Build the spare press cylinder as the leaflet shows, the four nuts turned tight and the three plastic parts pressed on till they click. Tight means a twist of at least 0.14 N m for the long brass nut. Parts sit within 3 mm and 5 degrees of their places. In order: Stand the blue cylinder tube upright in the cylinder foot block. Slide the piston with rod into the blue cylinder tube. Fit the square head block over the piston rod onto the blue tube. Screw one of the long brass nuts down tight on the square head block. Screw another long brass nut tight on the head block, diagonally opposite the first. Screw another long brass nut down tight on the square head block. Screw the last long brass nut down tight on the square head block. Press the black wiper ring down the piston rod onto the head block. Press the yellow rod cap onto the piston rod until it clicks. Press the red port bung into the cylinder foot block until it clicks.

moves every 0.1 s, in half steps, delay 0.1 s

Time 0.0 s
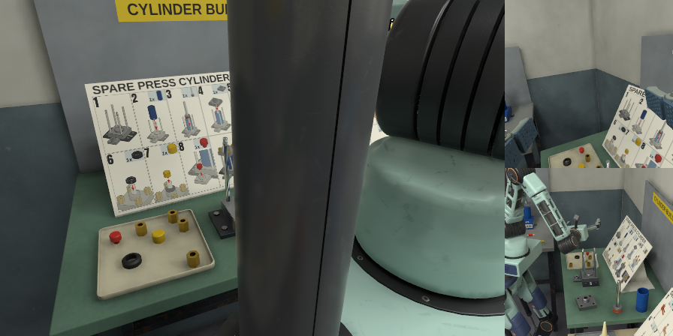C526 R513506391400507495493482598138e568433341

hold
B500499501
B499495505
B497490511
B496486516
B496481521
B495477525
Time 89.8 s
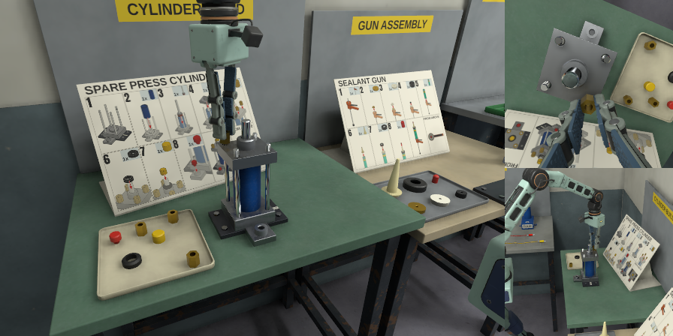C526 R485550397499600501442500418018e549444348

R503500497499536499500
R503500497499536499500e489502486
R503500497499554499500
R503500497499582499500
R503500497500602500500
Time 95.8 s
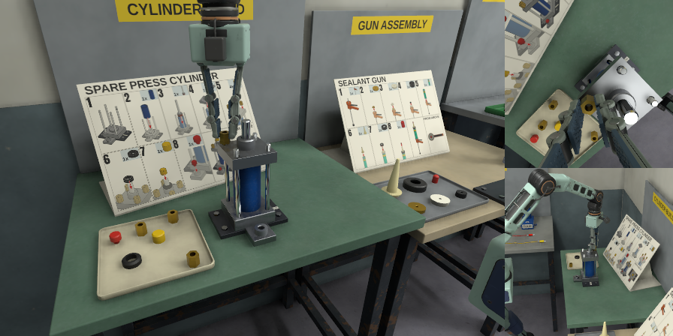C526 R485550397499600500599501488019e558446359

hold
R501500499500500500492
R501500499500508500500
R501500499500546500504
R501500499500586500500
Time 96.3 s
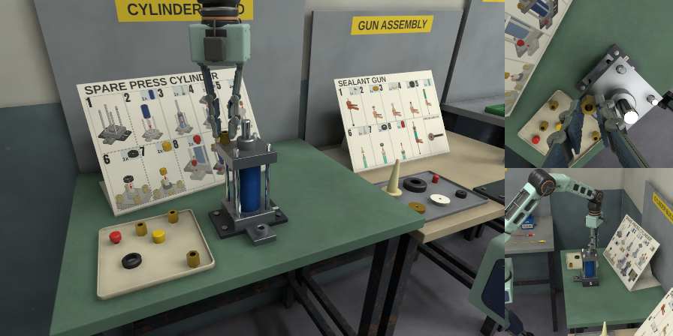C526 R485550397499600500596501473018e557445358

R501500499500604500500
R501500499500610500500
R501500499500610500500
R501500499500610500500
R503500500500608500500
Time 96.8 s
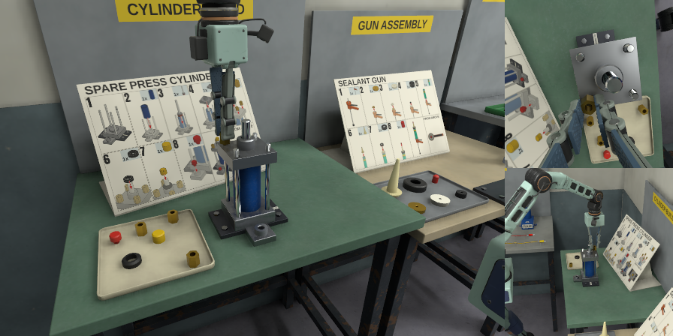C526 R485550397499600501529501404018e553444352

R501500499500610500500
R501500499500610500500
R501500499500608500500
R501500499500608500500
R501500499500608500500
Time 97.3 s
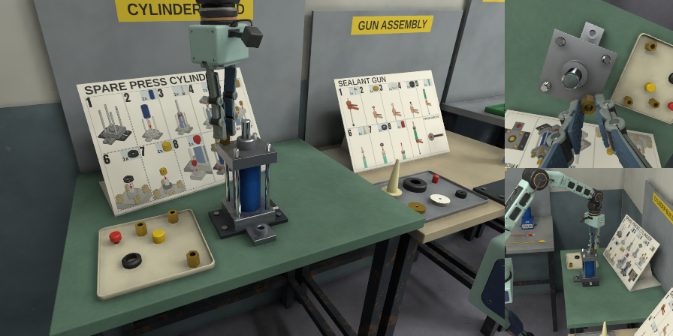C526 R485550397500600501433500426018e548444347

R501500499500610500500
R501500499500608500500e478506474
R501500499500608500500
R501500499500610500500
R501500499500608500500
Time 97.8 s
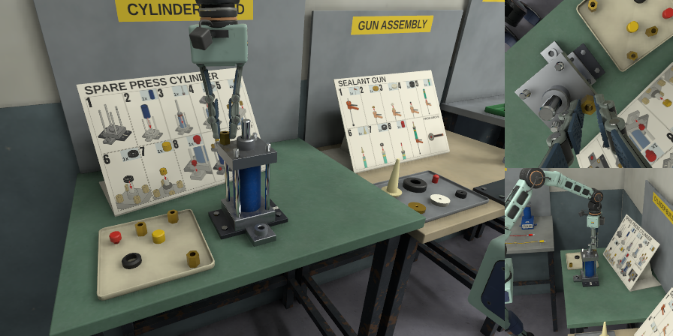C526 R486550397500600500402500519018e543445341

R501500499500610500500
R501500499500610500500
R501500499500610500500
R500500497500610500500
R499500499500608500500
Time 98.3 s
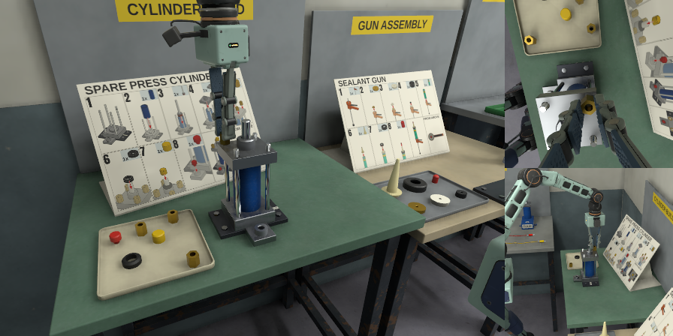C526 R486550397500600500466500594018e538447335

R499500499500608500500
R500500500500608500500
R500500500500606500500
R500500500500600500500
R500500500500564500500
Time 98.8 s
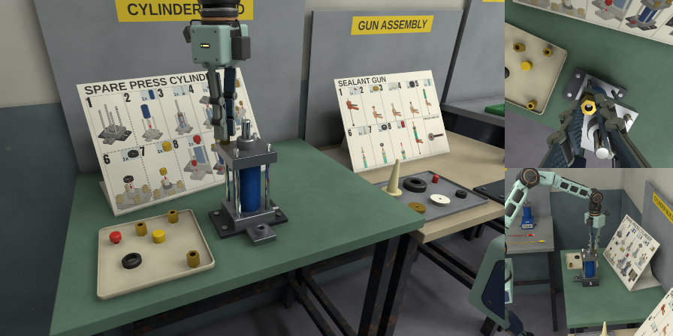C526 R486550397500600500562501579018e533450330

R500500500500522500500
hold
hold
R500500500500498500510
R500500500500498500507
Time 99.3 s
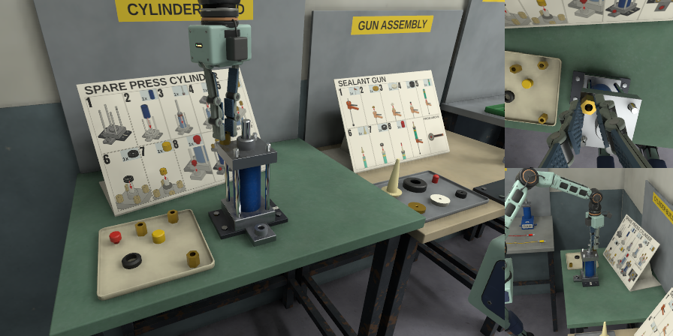C526 R486550397500600500569501573020e533451330

R500500500500500500500
hold
R500498500500498500500
R500488500500488500500e499498496
R500476500500472500500
R499482499500438500500
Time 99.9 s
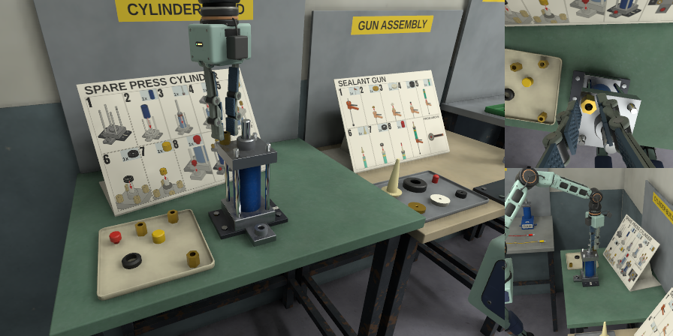C526 R486549397500600500564501577025e533450329

R501494501500406500500
R501500501500394500500
R500500500500390500500
R500500500500392500500
R500500500500390500500
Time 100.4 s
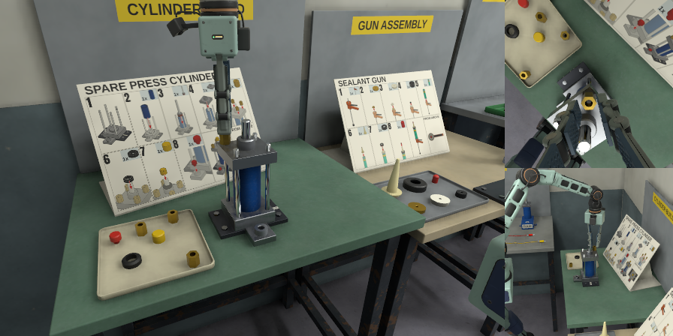C526 R486547397500600500479500598025e539446335

R500500500500390500500
R500500500500390500500
R500500500500390500500
R500500500500390500500
R501500499500392500500
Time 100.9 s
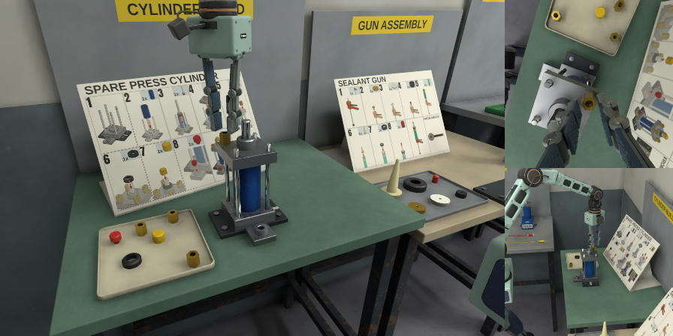C526 R486547397500600500405500530025e544444340

R501500499500390500500
R500500500500390500500
R499500501500390500500
R500500500499390499500
R500498500500392500500
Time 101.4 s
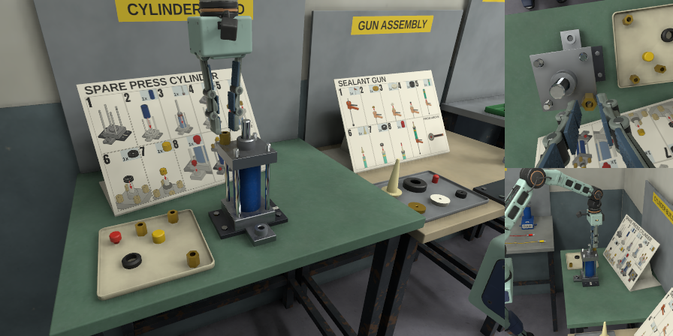C526 R486547397500600501427500432025e549443346

R500500500500392500500
R500500500500390500500e512500516
R500500500500390500500
R500500500500390500500
R501500501500390500500
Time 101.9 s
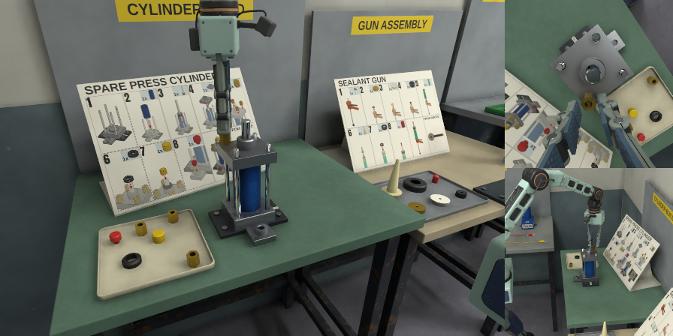C526 R486547397500600500521501402025e553443351

R500500500500390500500
R499500499500390500500
R500504500500396500500
R501514501500424500500
R500524500500456500500
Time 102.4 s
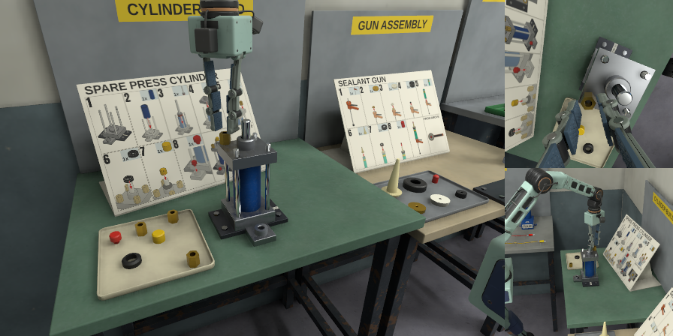C526 R486548397499600500594501465025e557444357

R499518499500482500500
hold
R503500500500500500500
R501500501500500500488
R500500500
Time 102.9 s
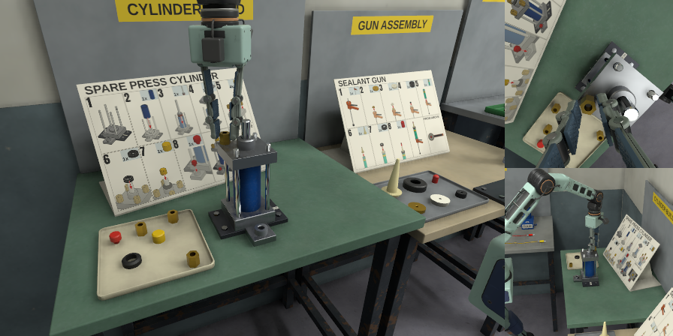C526 R486550397499600500597501477025e557445358

hold
hold
hold
R501500499500500500493
R501500499500508500500
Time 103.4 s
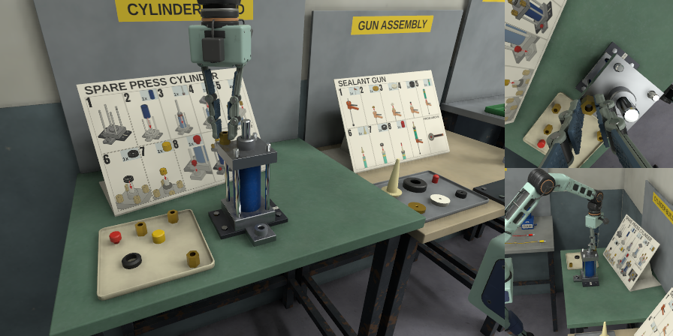C526 R485550397499600500597501477018e557445358

R501500499500546500504
R501500499500584500500
R501500499500602500500
R501500499500608500500
R501500499500608500500
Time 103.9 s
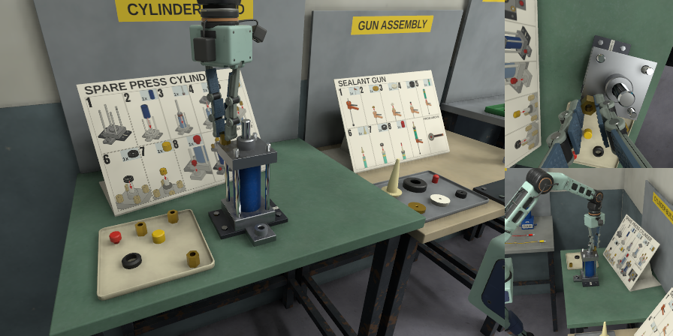C526 R486551397499600500565501424018e554444354

R501500499500608500500
R501500499500608500500
R501500499500604500500
R500500500500578500500
R500500500500552500500
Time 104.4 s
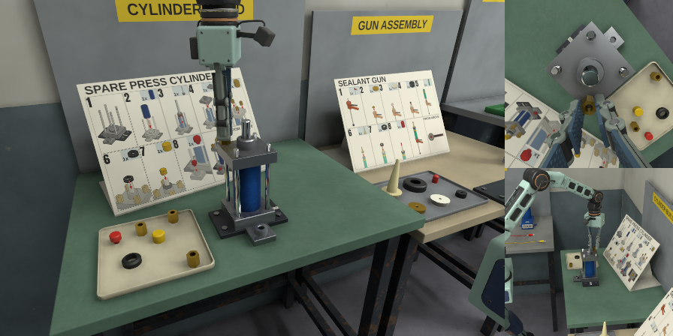C526 R486551397500600501475501403018e550444349

R501500499500538500500
R501500499500536500500e490500487
R501500499500536500500
R500500500500540500500
R500500500500566500500
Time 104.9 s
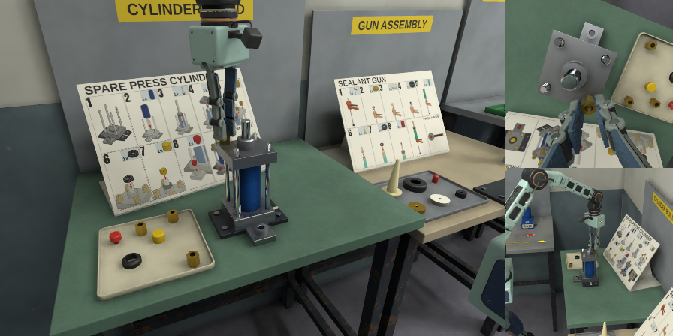C526 R486551397500600501442501419018e548444346

R500500500500592500500
R501500499500602500500
R501500499500606500500
R501500499500606500500
R501500499500604500500
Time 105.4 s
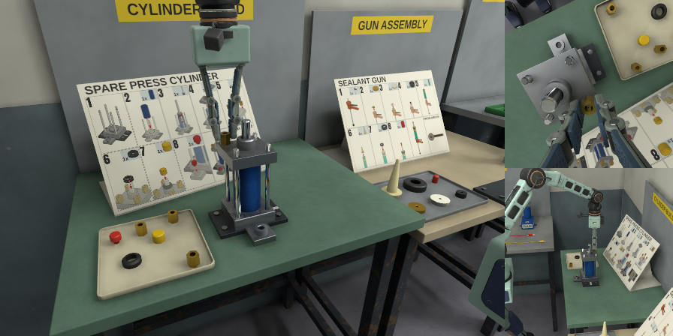C526 R486551397500600500400500494018e543445341

R501500499500606500500
R501500499500606500500
R501500499500606500500
R501500499500606500500
R501500499500608500500e477512475
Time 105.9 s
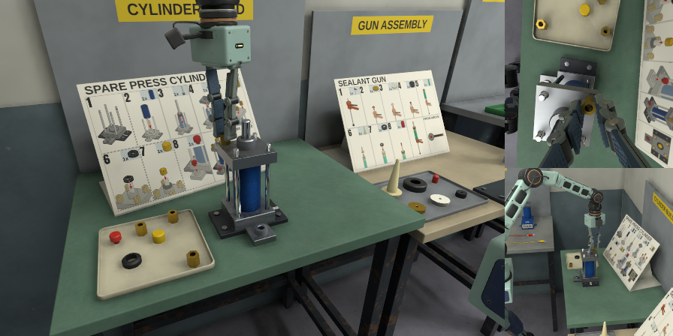C526 R486551397500600500441500581018e539447336

R501500499500606500500
R501500499500604500500
R501500499500606500500
R500500500500606500500
R500500500500598500500
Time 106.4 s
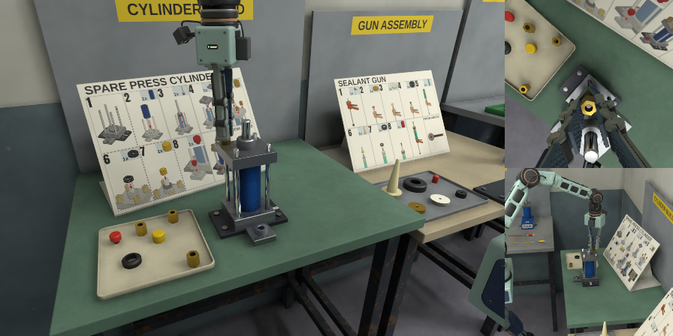C526 R486551397499600499538501593018e533450330

R500500500500560500500
R500500500500522500500
hold
hold
R500500500500500500510
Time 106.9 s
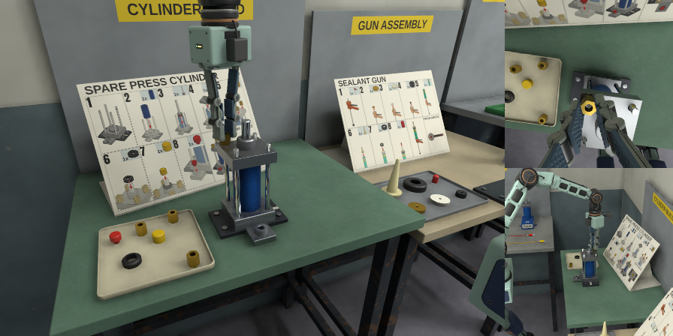C526 R486551397499600500569501573018e532451329

R500500500500500500507
hold
hold
R500498500500498500500
R500486500500488500500
R500476500500472500500
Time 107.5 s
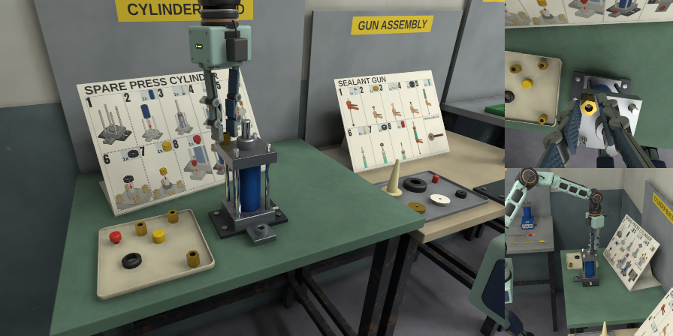C526 R486550397499600500568501574025e532451329

R501482499500440500500
R500494500500410500500
R500500500500398500500
R500500500500396500500
R500500500500396500500
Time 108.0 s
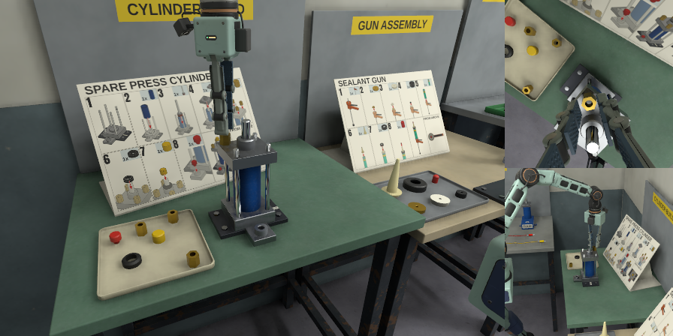C526 R486547397500600499502501600025e537447333

R500498500500396500500
R500500500500398500500
R500500500500396500500e512494513
R500500500500396500500
R500500500500394500500
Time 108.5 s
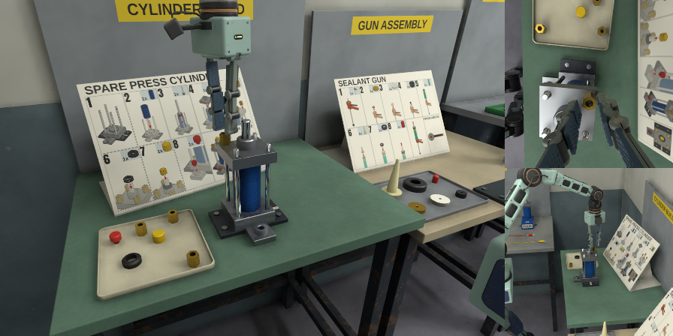C526 R486547397500600500418500557025e542445338

R501500501500394500500
R500500500500394500500
R499500499500396500500
R500500500500396500500
R501500501500396500500
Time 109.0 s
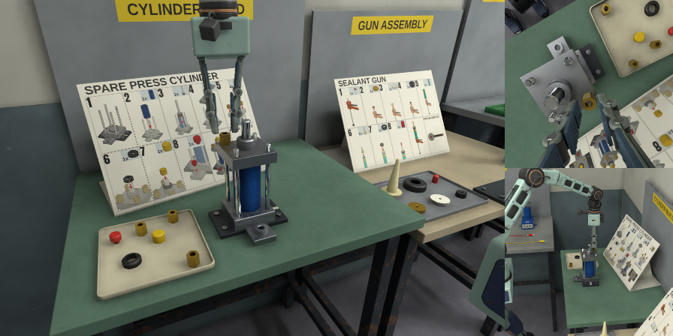C526 R486547397500600500408500461025e546444343

R500500500500398500500
R500500500500398500500
R500500500500396500500
R500500500500394500500
R500502500500400500500
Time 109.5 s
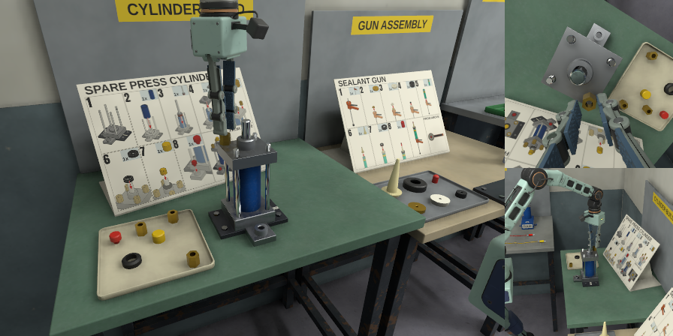C526 R486547397500600501481501402025e551443349

R500514500500428500500
R500524500500458500500
R499518499500482500500
hold
hold
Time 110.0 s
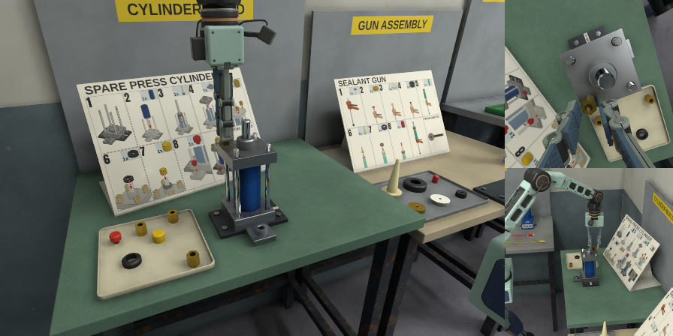C526 R485551397499600501529501404025e552444352

R503500500500500500484
hold
R500500500
hold
hold
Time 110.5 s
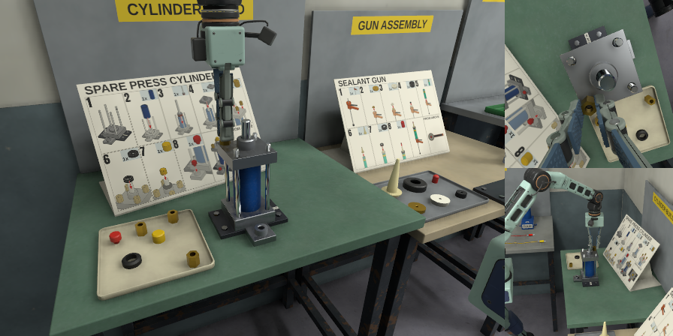C526 R486551397499600501529501404019e552444352

hold
R499500499499508499500
R499500499499546499500
R499500499500586500500
R499500499500604500500
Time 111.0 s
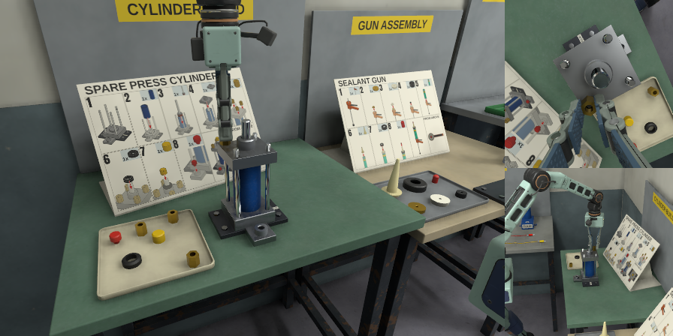C526 R486551397500600501495501400018e550444350

R500500500500604500500e478502474
R500500500500606500500
R500500500500608500500
R500500500500606500500
R500500500500606500500
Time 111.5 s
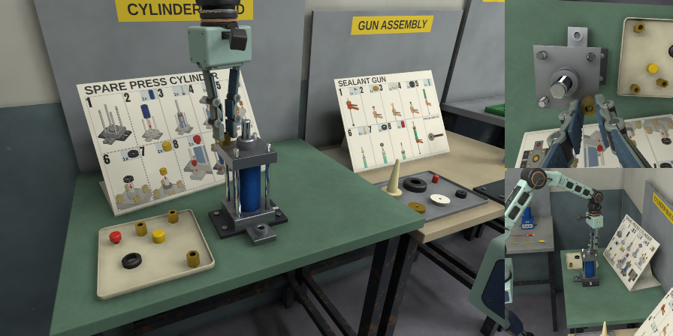C526 R486551397500600500413500451018e545445343

R500500500500606500500
R500500500500608500500
R501500501500606500500
R501500501500608500500
R501500501500606500500
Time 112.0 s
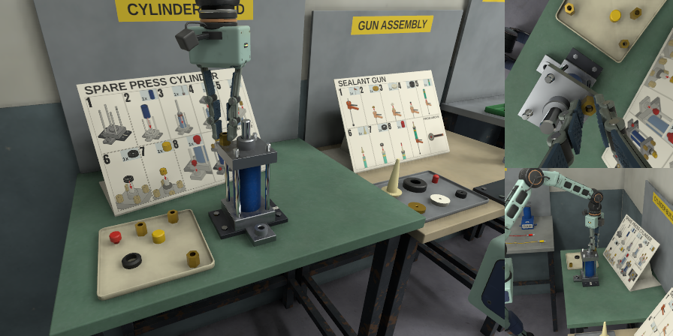C526 R485551397500600500412500548018e541446338

R501500501500606500500
R503500500500606500500
R503500500501604499500
R503500500501580499500e481512480
R503500500500558500500
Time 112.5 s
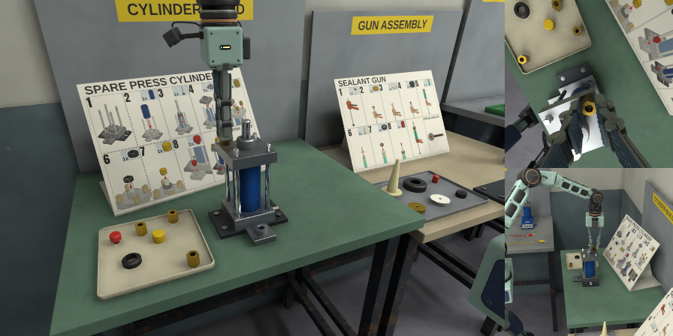C526 R485551397500600500486500599018e536449333

R501500499500544500500
R501500499500536500500
R501500499500528500500
R501500499500522500500
hold
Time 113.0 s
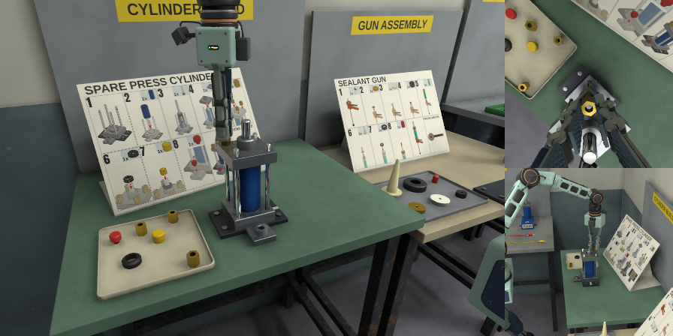C526 R485551397499600500518500598018e534450331

R501500499499504499500
hold
hold
R501500499500500500510
R501500499500500500507
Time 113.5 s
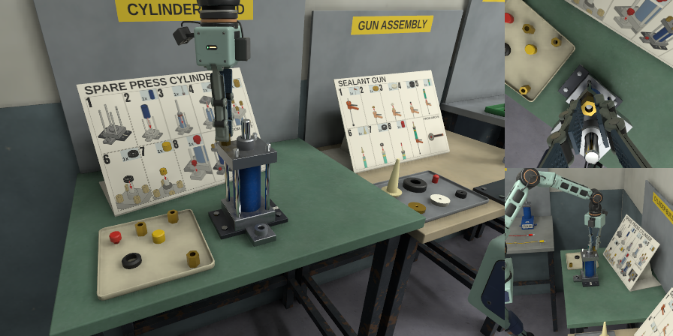C526 R486551397500600500520501598020e534450331

hold
hold
R500498500
R500490500
R500480500
R500474500
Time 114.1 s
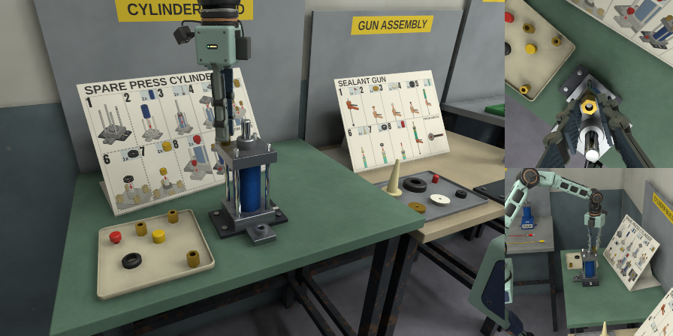C526 R486550397500600499520501598025e535449331

R500474500
R500484500
hold
hold
R500500500501460499500
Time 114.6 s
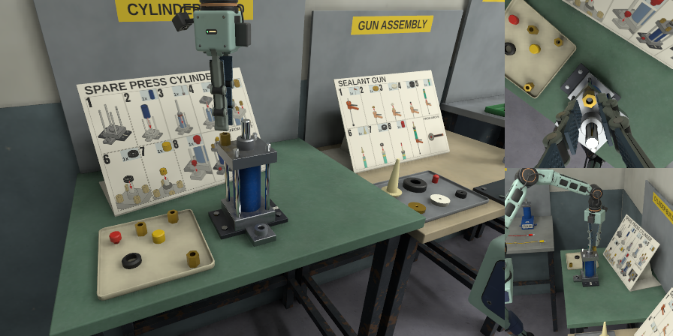C526 R486545397500600499519501598025e536448331

R500500500501418499500
R500500500500404500500
R501500501499402499500
R500500500499402499500
R499500499499402501500
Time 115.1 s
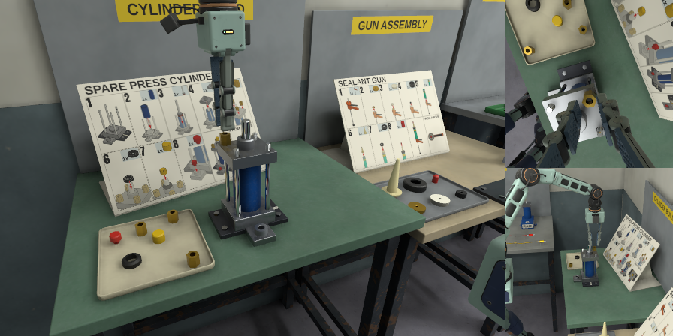C526 R486545397501600500445501584025e540446335

R500498500499404501500
R501500501500402500500
R500500500500402500500e511494512
R500500500500402500500
R500500500500402500500
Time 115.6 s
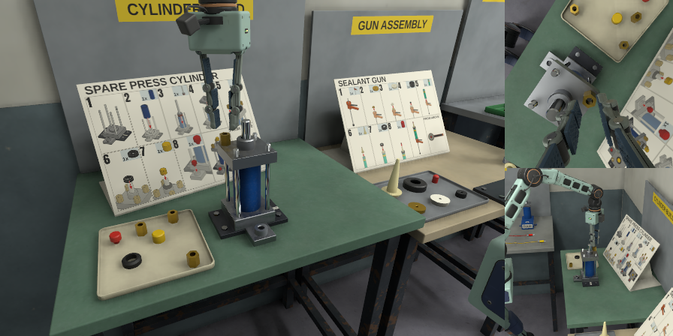C526 R486545397500600500400500506025e544444340

R500500500500402500500
R500500500500402500500
R500500500500404500500
R500500500499402499500
R501500499499402499500
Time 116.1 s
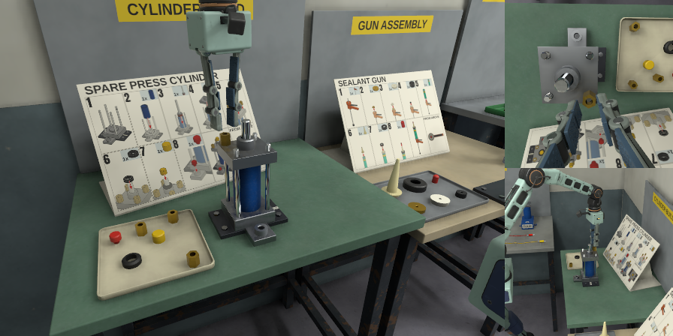C526 R486545397500600501436501423025e549443345

R500500500500404500500
R500500500500402500500
R500500500500404500500
R500500500500402500500
R500500500500402500500
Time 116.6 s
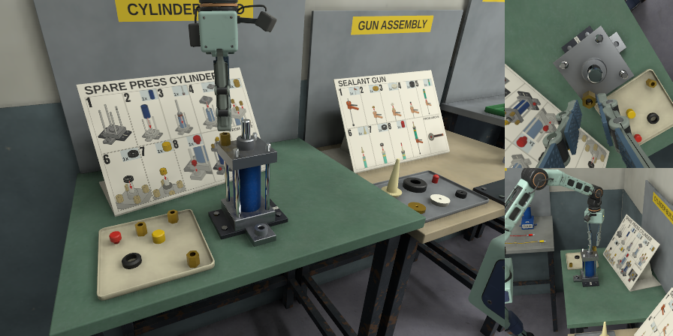C526 R486545397500600501523501403025e553443350

R499498499500406500500
R496484498500436500500
R486474497500464500500
R456492489500472500500
R427524481499472499503
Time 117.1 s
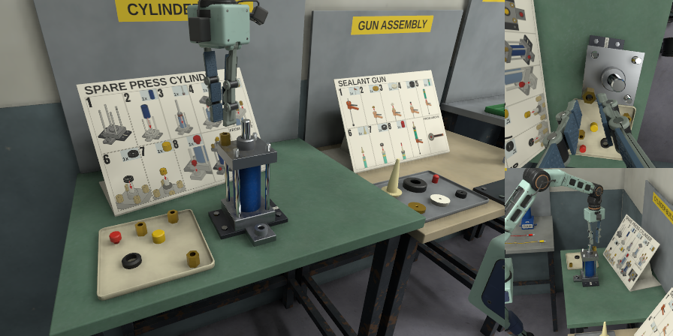C526 R483542396499600501576501435025e553444353

R413542478499470499500
R414544479500468500500
R427548484501468501500
R438560484501468501500
R456576489500466503500
